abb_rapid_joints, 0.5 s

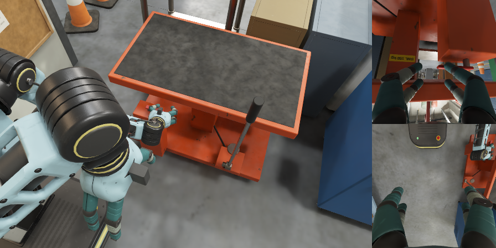R joints 121 -16 -80 32 -74 115 144, 470 69 1029, 0 0 -100, 0 100 0, 112, tips 19 -66 131, 19 66 131, -19 66 131, -19 -66 131. L joints -9 19 5 93 -35 -93 7, 328 534 542, -15 80 -58, -98 -18 0, 40, tips 19 26 131, 19 -30 131, -19 -30 131, -19 30 131. Torso joints 489. Camera 602 -29 1460, -16 50 -85, 94 34 3
T_ROB_R: MoveAbsJ [121.0,-15.6,-80.0,32.3,-73.7,115.3,144.2], vmax, fine, tool0;
T_ROB_R: g_MoveTo 111.7;
T_ROB_R: Set_thumb [18.6,-65.8,131.2];
T_ROB_R: Set_index [18.6,65.7,131.2];
T_ROB_R: Set_middle [-18.6,65.7,131.2];
T_ROB_R: Set_ring [-18.6,-65.7,131.2];
T_ROB_L: MoveAbsJ [-8.7,18.8,5.4,93.4,-34.6,-93.0,7.0], vmax, fine, tool0;
T_ROB_L: g_MoveTo 39.9;
T_ROB_L: Set_thumb [19.4,26.5,130.6];
T_ROB_L: Set_index [18.6,-29.7,131.0];
T_ROB_L: Set_middle [-18.6,-29.8,131.3];
T_ROB_L: Set_ring [-18.6,29.9,130.8];
Set_torso [489.4];

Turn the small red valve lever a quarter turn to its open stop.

T_ROB_R: MoveAbsJ [121.0,-15.2,-80.0,32.9,-73.6,115.2,144.5], vmax, fine, tool0;
T_ROB_L: MoveAbsJ [-9.9,14.5,-1.3,106.7,-41.2,-105.6,4.1], vmax, fine, tool0;
T_ROB_L: g_MoveTo 89.8;
T_ROB_L: Set_thumb [17.4,52.0,131.5];
T_ROB_L: Set_index [18.6,-53.2,131.0];
T_ROB_L: Set_middle [-18.6,-53.5,131.2];
T_ROB_L: Set_ring [-18.6,53.3,130.8];
